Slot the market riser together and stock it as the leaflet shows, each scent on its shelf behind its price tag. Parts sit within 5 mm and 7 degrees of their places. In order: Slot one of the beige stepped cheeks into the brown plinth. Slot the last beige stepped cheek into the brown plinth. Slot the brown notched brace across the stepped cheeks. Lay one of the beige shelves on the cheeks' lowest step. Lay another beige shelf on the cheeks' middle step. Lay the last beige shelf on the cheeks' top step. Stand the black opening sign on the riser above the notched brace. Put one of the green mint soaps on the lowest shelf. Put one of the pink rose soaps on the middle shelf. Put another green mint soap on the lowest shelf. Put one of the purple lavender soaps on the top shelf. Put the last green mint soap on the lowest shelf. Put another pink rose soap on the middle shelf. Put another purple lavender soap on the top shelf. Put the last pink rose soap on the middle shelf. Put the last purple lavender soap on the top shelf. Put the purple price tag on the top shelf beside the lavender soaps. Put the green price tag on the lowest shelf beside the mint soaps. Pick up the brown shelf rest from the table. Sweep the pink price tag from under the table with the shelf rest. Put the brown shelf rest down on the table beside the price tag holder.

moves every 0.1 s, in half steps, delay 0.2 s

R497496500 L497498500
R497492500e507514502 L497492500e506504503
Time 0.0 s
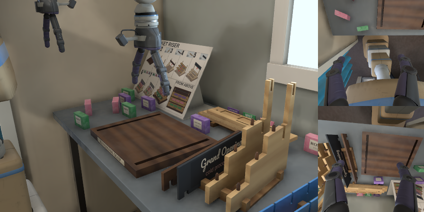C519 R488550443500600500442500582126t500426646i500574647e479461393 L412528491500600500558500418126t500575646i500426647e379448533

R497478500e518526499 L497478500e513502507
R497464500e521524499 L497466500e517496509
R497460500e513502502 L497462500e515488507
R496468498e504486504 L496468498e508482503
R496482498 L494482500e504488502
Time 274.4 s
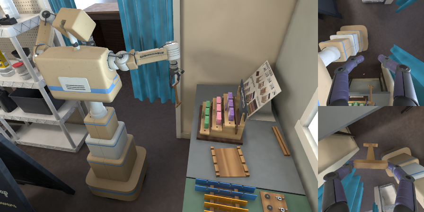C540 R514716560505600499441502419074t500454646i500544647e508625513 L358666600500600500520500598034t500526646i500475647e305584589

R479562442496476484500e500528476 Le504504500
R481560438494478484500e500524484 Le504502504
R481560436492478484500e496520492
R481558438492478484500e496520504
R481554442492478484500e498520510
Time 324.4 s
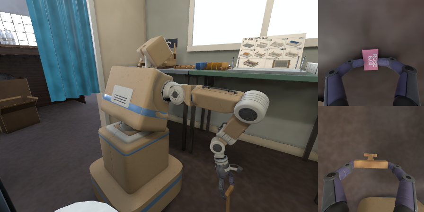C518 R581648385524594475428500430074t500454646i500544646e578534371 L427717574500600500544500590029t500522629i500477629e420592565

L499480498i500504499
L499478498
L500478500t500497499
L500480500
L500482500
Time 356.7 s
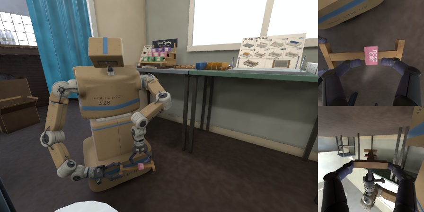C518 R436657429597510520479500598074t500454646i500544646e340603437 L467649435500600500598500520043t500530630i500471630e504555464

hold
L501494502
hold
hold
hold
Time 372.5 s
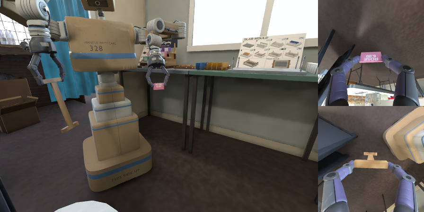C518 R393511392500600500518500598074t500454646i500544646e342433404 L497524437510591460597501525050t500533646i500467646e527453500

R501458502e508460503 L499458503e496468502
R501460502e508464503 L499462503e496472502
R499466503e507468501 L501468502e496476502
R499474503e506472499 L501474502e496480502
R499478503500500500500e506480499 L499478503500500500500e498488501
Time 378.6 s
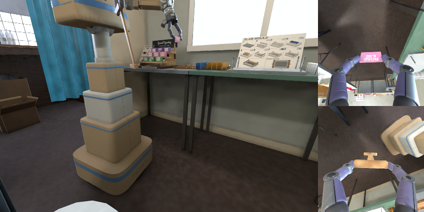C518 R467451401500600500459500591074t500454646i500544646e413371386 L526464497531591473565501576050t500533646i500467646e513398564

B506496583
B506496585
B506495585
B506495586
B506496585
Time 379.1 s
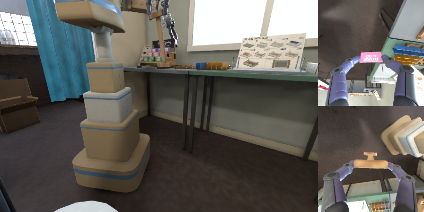C518 R500451423500600500433500574074t500454646i500544646e453371391 L526464532538591484538501592050t500533646i500467646e493398592

B506496586
B506495585
B506495586
B505496583
B506496583
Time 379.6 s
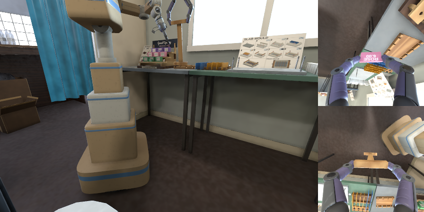C518 R524451455500600500413500548074t500454646i500544646e491371410 L515464567541591497507501600050t500533646i500467646e464398613

B506496580
B505496579
B505496575
B505496573
B505496570
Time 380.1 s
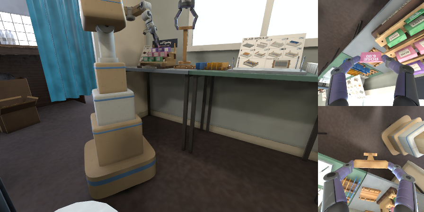C518 R537451491500600500402500519074t500454646i500544646e519371438 L494464595540591509476501597050t500533646i500467646e431398623

B505496569
B504496564
B504497560
B504497556
B504497553
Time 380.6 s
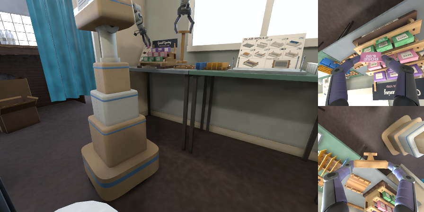C518 R539451523500600500400500493074t500454646i500544646e535371468 L470464612536591519452501588050t500533646i500467646e402398623

B504497549
B503498545
B502498539
B502498535
B502498529
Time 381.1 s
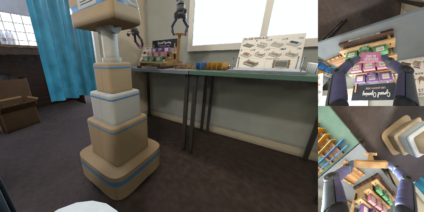C518 R535451546500600500403500475074t500454646i500544646e542371493 L451464621532591526436501577050t500533646i500467646e381398619

B502498525
B501499519
B501500514
B501500508
B501499503
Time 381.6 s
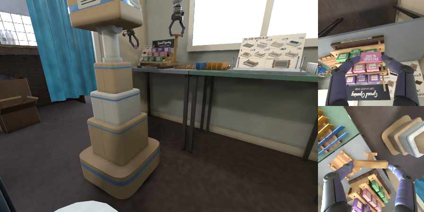C518 R532451558500600500406500466074t500454646i500544646e543371506 L440464624529591529429501570050t500533646i500467646e370398614

B505494503
B512486507
B520478511
B528470515
B534464518
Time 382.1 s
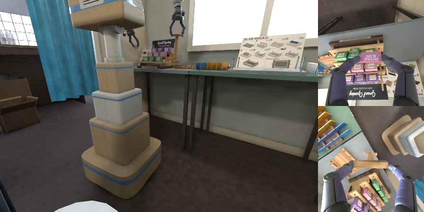C518 R535450562500600500407500463074t500454646i500544646e547371510 L442464626529591529427501569050t500533646i500467646e371398614

B534463518
L496496495500500500500 B535463518
B532466517
B525473514
B518481510
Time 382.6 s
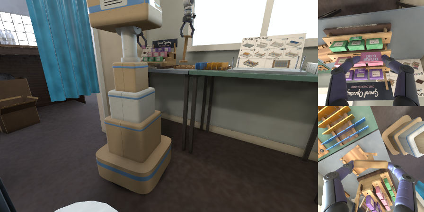C518 R557451576500600500410500457074t500454646i500544646e571371525 L460464634526591531423500564050t500533646i500467646e389398617

B510490505
hold
hold
hold
hold
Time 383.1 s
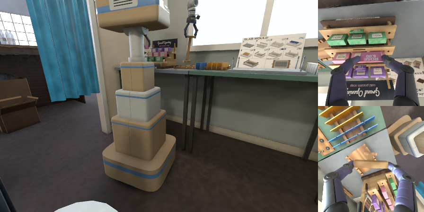C518 R564450582500600500411500455074t500454646i500544646e582371532 L466464637526591532421501562050t500533646i500467646e396398619

hold
hold
hold
L504482498
L518472501498500501500e522464501
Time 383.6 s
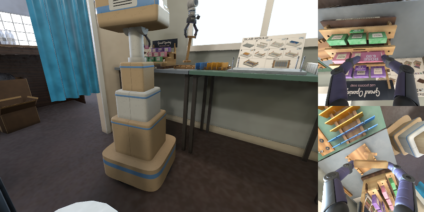C518 R564451582500600500411500455074t500454646i500544646e582371533 L466464637526591531421501562050t500533646i500467646e397398619

L547492503493500505500e560454498
L573524507492498508500e592466491
L576544510492498508500e597490482
L568548512493498505500e588508477
L544550505
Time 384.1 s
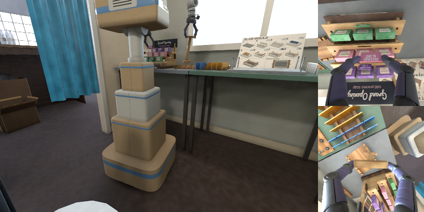C518 R564450582500600500411500455074t500454646i500544646e582371532 L478465639521594527421500561050t500533646i500467646e409391618

L515540500500500500500
L500524496
hold
L497500497
hold
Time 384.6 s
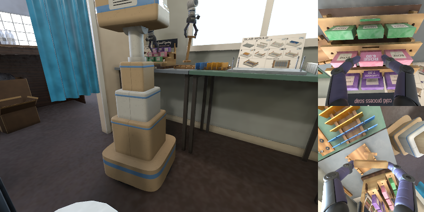C518 R564451582500600500411500455074t500454646i500544646e582371533 L486476640519595525420500561050t500533646i500467646e422394615

hold
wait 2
L496496500
hold
hold
L497498497
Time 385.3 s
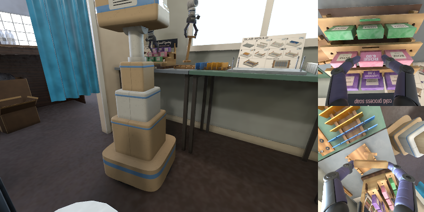C518 R564451582500600500411500455074t500454646i500544646e582371532 L486476640519595525421500561050t500533646i500467646e422394615

hold
L497504499
L501514502497502499500
L501522502
L498524501
L497520499
L499512498
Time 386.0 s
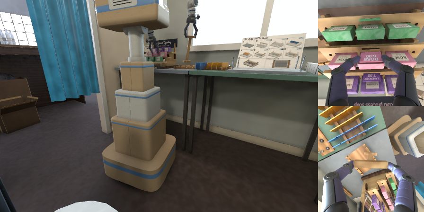C518 R564451582500600500411500455074t500454646i500544646e582371532 L487479641520595524421501561050t500533646i500467646e422396614

L497508497
L497506497
L497506497
L497506499
L497502499
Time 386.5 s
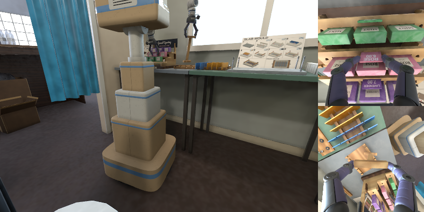C518 R564451582500600500411500455074t500454646i500544646e582371532 L487483641520595524421501561050t500533646i500467646e423399614

hold
hold
L497500497t500495499i500509498
R497496497 L495504498t500501500i500501500
Lt500502500i500498500
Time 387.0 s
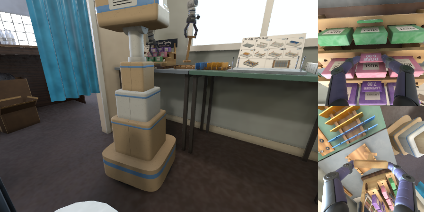C518 R564451582500600500411500455074t500454646i500544646e582371532 L487484641520595524421501561050t500533646i500467646e423400614

R497494497 Lt500504500i500496500
R497478497e489478500 Lt500505500i500494500
R497458497e483458496 L497492497t500505500
R500436496e479446492 L497472497t500503500i500497500
R507424491e478438484 L495450498t500501500
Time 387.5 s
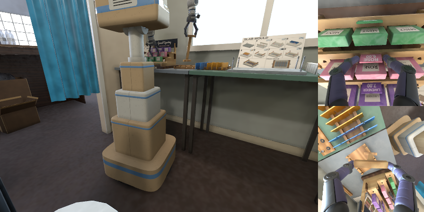C518 R564448581500600500411500455074t500454646i500544646e581369532 L486485641520595524421501561060t500538646i500462646e423401614

R528438475500502500500e488442468 L485430491
R551460458500504500500e502456454 L473412483
R567480449500504500500e515480450 L455408467e457424512
R574490444500504500500e523498453 L436408454e442400508
R572496445499504498500 L425412448e437392497
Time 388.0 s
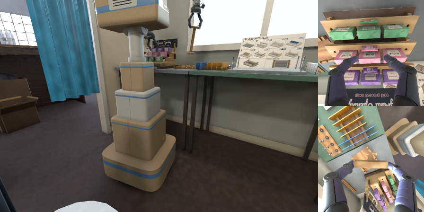C518 R573434575500600501410500457074t500454646i500544646e579354523 L483468638521595524421501561063t500540646i500461646e418392616

R572498445499504498500 L421412449e434406489
R570498445499504498500 L425418452e439418481
R571496447499504498500 L432430455e443424475
R571496447499504498500 L451466467e463450479
R567498449499504498500 L469500479e482484493
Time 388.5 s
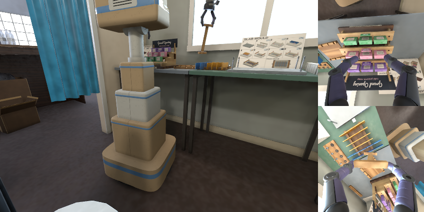C518 R594433560499600501408499460074t500454646i500544646e586355508 L464445625521595525421501561063t500540646i500461646e400366615

R556498458499504498500 L484510489
R537498471
R517496484
hold
hold
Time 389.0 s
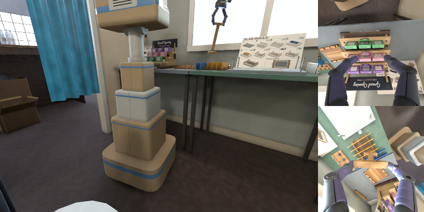C518 R609434550499600500407499462074t500454646i500544646e589358500 L459444622520595524421501561063t500540646i500461646e395360612

hold
hold
hold
B501500504
B505503515
B509506530
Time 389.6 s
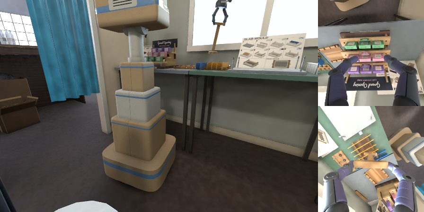C518 R609433549500600500407500463074t500454646i500544646e589358500 L459444622520595524421501561063t500540646i500461646e395360612

B513509545
B516512557
B518514565
B519514568
B519514567
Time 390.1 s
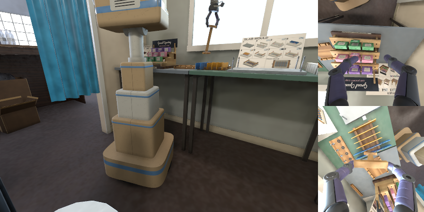C518 R602434576500600500413500451074t500454646i500544646e588358524 L443444627516595526414501550063t500540646i500461646e380360609

B518513564
B515511554
B512509541
B508506527
B504502512
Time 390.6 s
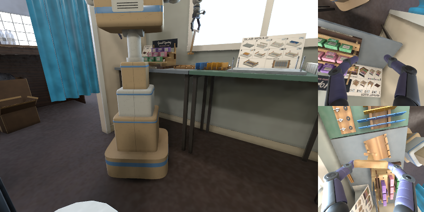C518 R579433619500600500427500431074t500454646i500544646e579358565 L413444632510595529404501528063t500540646i500461646e357360599

B506498505
B513494508
B522490514
B529487519
B533485522
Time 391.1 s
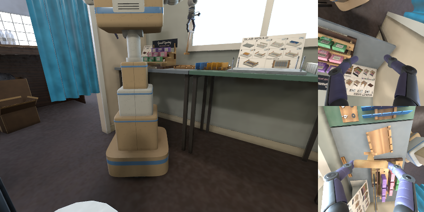C518 R573433630500600501432500427074t500454646i500544646e576358578 L406444633508595530403501523063t500540646i500461646e353360598

B536485524
B536485524
B532486521
B528488519
B521491514
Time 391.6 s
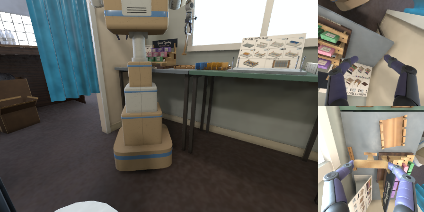C518 R572434660500600500438500422074t500454646i500544646e579358607 L406445648505595530401501514063t500540646i500461646e355360608

B512495508
hold
hold
hold
hold
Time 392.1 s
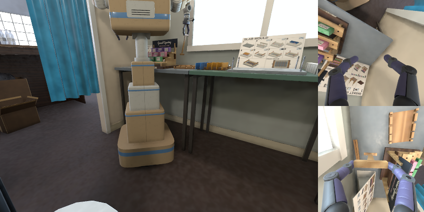C518 R570433675500600500441500419074t500454646i500544646e580358621 L404444655504595531400501510063t500540646i500461646e355360613

hold
hold
hold
hold
R500510496496500495500
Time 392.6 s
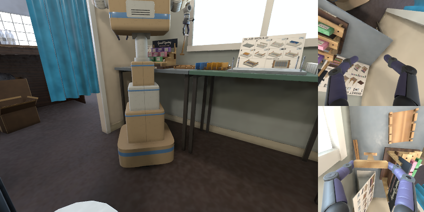C518 R570434675500600500441500419074t500454646i500544646e580358622 L404444655504595530401501510063t500540646i500461646e355360613

R504526498493500488500
R507544501488500481500
R511556500483500477500
R512564502482500473500
R511566500482500473500
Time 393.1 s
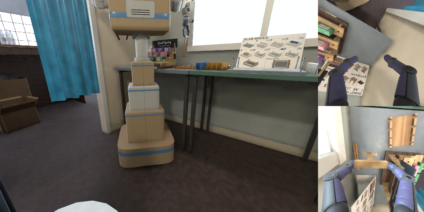C518 R572439674508600494441500419074t500454646i500544646e576359627 L404444655504595531400501510063t500540646i500461646e355360613

R510564498485500476500 L498498496
R508560499488500481500
R506552498493500488500
R501540497
R500526496501500497500
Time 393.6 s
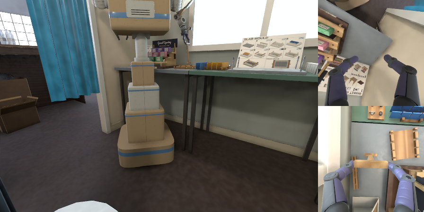C518 R575458675529593478441499419074t500454646i500544646e562369642 L404444655504595531400501510063t500540646i500461646e355360613

R498516496
R498506496
hold
hold
hold
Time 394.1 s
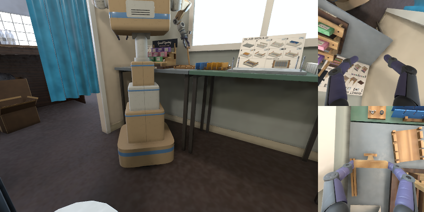C518 R576465675532592477441500419074t500454646i500544646e560374644 L404444655504595531401501510063t500540646i500461646e355360613

Rt500519497i500470496
R498496494t500516498i500475498
R491496500501498502500t500513498i500479498
R485498506503498503500t500512499i500481499
R477502512505500507500t500510499i500482498
R471504515507500510500t500509500i500484499
R467506519509500511500i500485499
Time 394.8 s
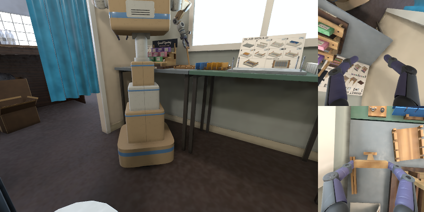C518 R574466676530593479442500419075t500454646i500545647e560374644 L404444655504595531401501510063t500540646i500461646e355360613

R462510523510500513500t500509500i500486499
R459516527511500515500i500487499
R459520527511500515500t500508499
R460522524513500514500i500488499e504530505
R460526524513500516500t500508500e506532504
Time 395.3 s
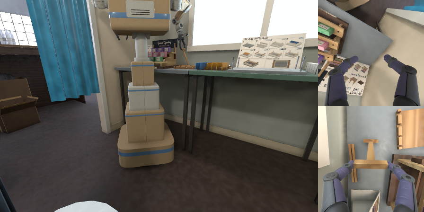C518 R564470683519597486442500419075t500453646i500545647e560376645 L404444655504595531401501510063t500540646i500461646e355360613

R464530522512502517500e505532502
R466532521512500517500e505532502
R468536521513500516500e506540499
R468538521513500516500e508544499
R470542517513500514500
